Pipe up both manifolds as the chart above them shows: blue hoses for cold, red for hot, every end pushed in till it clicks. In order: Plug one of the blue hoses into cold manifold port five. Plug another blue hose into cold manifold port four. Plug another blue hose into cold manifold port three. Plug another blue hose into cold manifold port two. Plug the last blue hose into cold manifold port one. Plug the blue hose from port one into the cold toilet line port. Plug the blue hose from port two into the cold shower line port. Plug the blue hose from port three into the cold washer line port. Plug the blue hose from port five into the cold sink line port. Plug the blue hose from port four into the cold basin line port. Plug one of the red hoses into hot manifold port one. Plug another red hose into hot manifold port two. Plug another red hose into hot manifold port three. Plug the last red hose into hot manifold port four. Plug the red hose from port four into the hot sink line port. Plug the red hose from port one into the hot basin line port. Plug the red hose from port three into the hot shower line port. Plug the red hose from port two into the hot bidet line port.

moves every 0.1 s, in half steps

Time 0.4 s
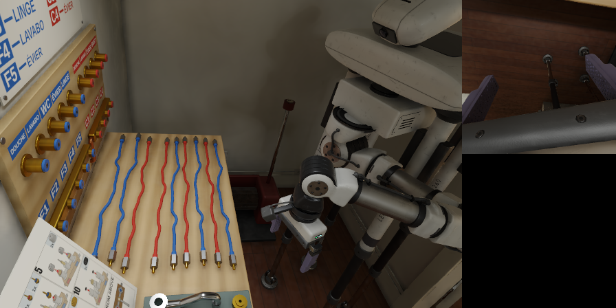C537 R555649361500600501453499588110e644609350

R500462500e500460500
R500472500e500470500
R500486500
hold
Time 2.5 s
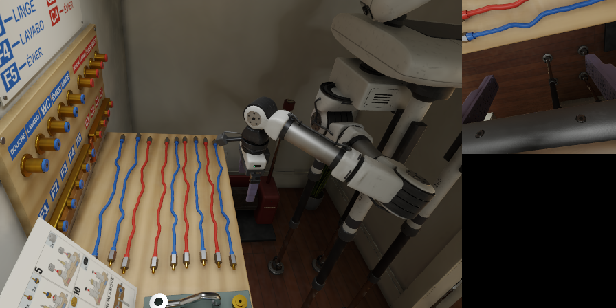C537 R531644408500600501486499599110e610603368

hold
hold
hold
R491480509499500507500e508472503
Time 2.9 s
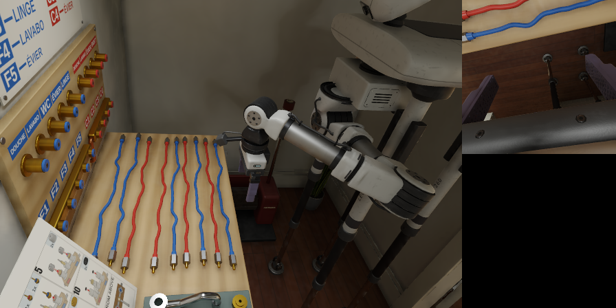C537 R531644408500600501486499599110e610603368

R482454518498498519500e512450510
R468422531495496531500e512446510
R458400542493494541500e503452510
R450384549492494548500e494456510
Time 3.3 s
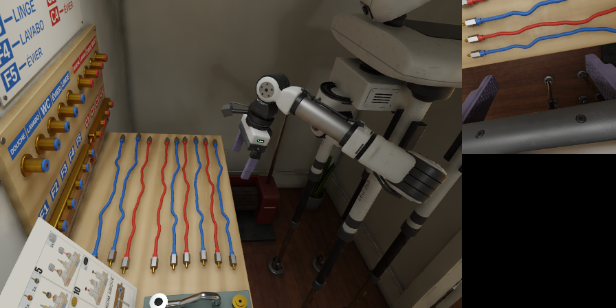C537 R524627415476597496483500599110e612593369

R447376552491496551500e484460508
R447372552491496551500e470466506
R447372552491494551500e467458509
R447372550490494552500e468446516
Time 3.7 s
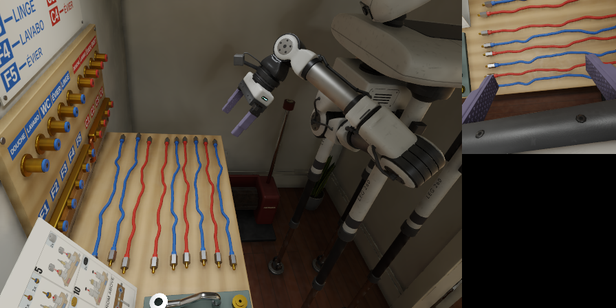C537 R513601425444582488479500598110e607584371

R447372552490494552500e470436521
R450378549490494549500e468442522
R455392544491496545500e445466515
R467420532492498533500e436492506
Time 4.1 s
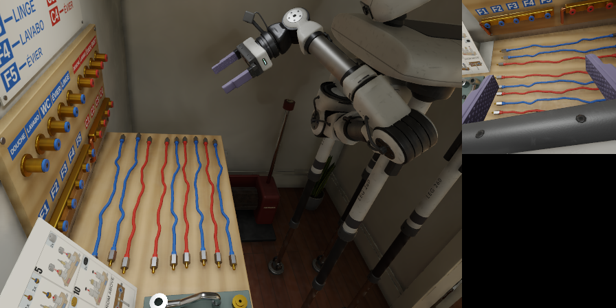C537 R504577435422559480476500597110e599573375

R476448520495498522500e454496502
R488474508499498512500
hold
hold
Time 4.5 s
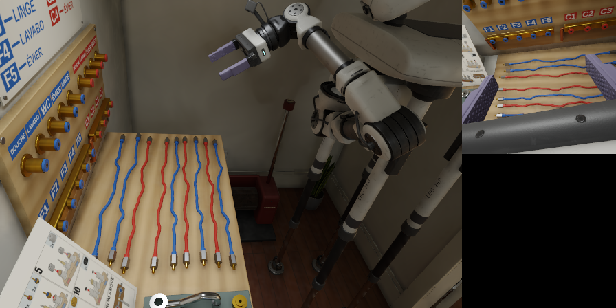C537 R501573436418553479475500597110e593572376

hold
hold
hold
R489512487502494499460
R475530472503486496460e476514496
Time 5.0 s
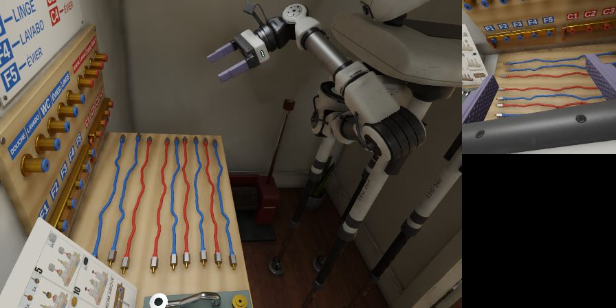C537 R500574435419554477472499596110e593572376

R459552453505476493460e459524493
R447568441508470489500
R437580430510464488500
R435584425513460489460
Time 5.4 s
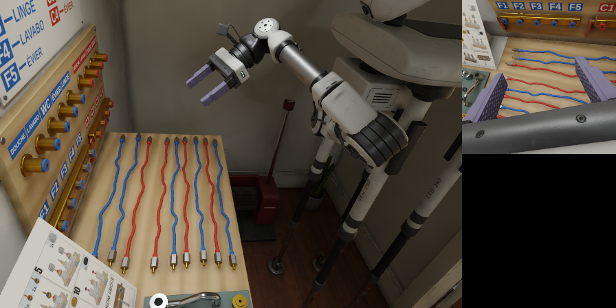C537 R489589422430561463451496587079e585576375

R432588424514458491460e461508503
R431590422514458491460e454510507
R434590423514458493472e451520504
R435590425517458494500e444528505
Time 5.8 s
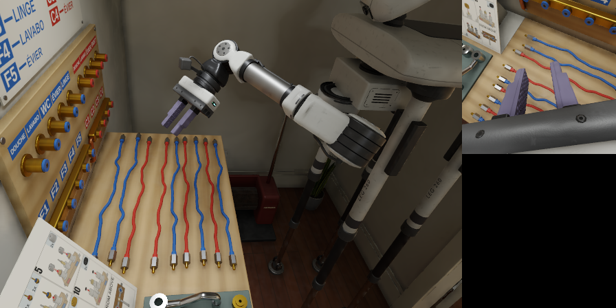C537 R475607406447570452427491568029e576578376

R433590426517460494500e439534507
R430590425516460497500e437542508
R431592427517458498500e435552509
R433594426517458498500e437552513
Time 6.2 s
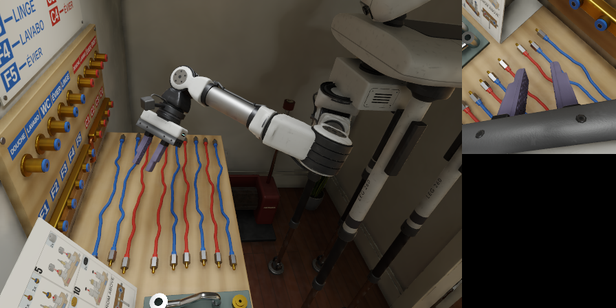C537 R461626391464577448410487543029e563587377

R434594428518458500500e437554517
R435596429519458502500e439558521
R436600433521460506500
R438600437519462506500
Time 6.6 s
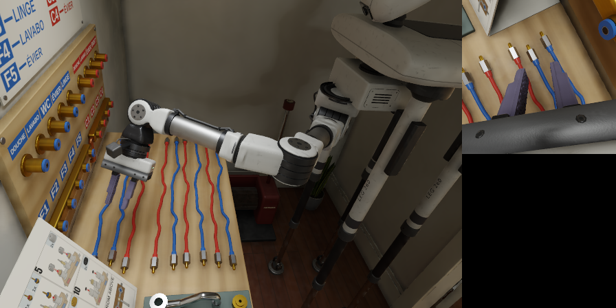C537 R448646377478584451402482513029e550599381

R449596445514468506500
R458590456509478505500e461550525
R474568468504488503500e477530518
R484544481
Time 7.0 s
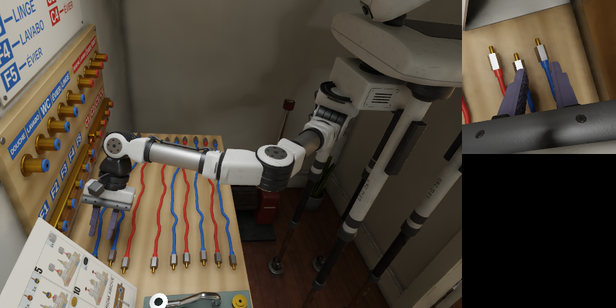C537 R440663369483586453402480498029e541610386

R494522492
hold
hold
hold
hold
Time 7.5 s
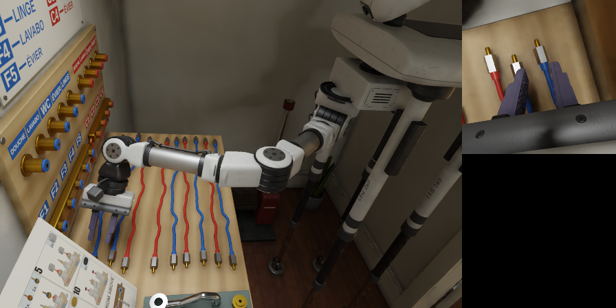C537 R440665368483586452402479498029e540611387

R493516490498508501500
R489534481496516500500
R487550473496518500500
R487552473496516500500
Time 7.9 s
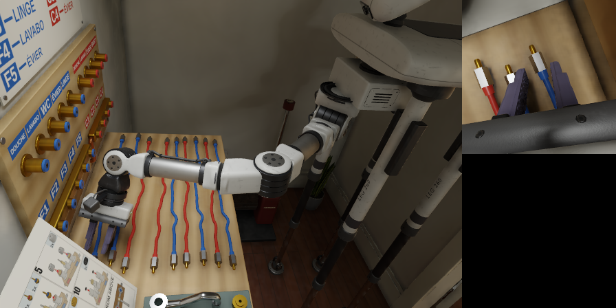C537 R438672364478585452402479508029e541615386

R489544477
R490534485498504501471
R496518491
hold
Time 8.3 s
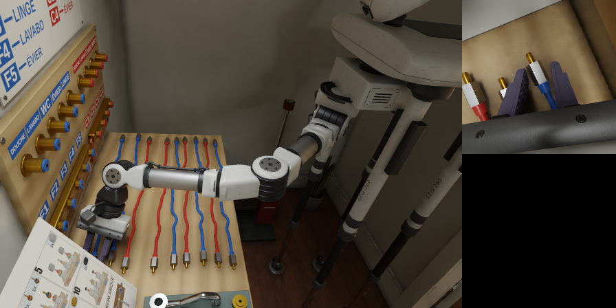C537 R436677361476584452403479511022e540619387

hold
hold
hold
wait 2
R511488508
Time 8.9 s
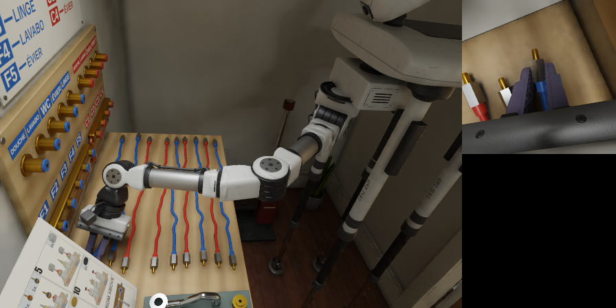C537 R436677361476584452403479511016e540619387

R522472518502504499500e525476479
R531446541501516497500
R538430559500528496500
R536428578497542493500
